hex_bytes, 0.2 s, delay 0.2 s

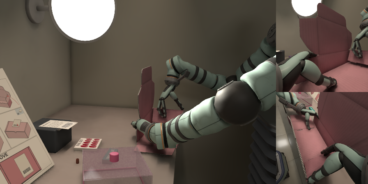R 154 278 1120, 40 90 -18, -89 34 -29, 73, tips 13 -4 105, 18 80 107, 3 83 106. L 40 317 960, 13 57 81, 81 41 -42, 64, tips 20 -3 105, 18 -81 105, 3 -79 105. Base. Camera 1120, 0 17 98, 100 -3 0

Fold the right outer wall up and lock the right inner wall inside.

7D88058087B467770B55A8008548077FF7C980F8017EB8038008008008008008002A9800800800800800800800800800800800800
